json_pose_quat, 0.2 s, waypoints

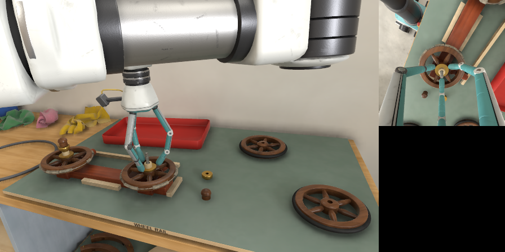R 411 -179 92, 0 0 -100, 100 -3 0, 41, tips 0 -27 199, 24 13 200, -23 13 200. Base. Camera -73 -492 415, 86 34 -38, 35 -94 -6
{"arm": {"position": [0.411, -0.179, 0.092], "rotation": [0.002, -0.718, -0.696, -0.001], "gripper": 0.041, "thumb": [0.000, -0.027, 0.199], "index": [0.024, 0.013, 0.200], "middle": [-0.023, 0.013, 0.200]}, "base": [0.000, 0.000, 0.000]}

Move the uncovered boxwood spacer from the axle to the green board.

{"arm": {"position": [0.412, -0.181, 0.090], "gripper": 0.024, "thumb": [0.000, -0.018, 0.200], "index": [0.014, 0.008, 0.200], "middle": [-0.013, 0.008, 0.200]}}
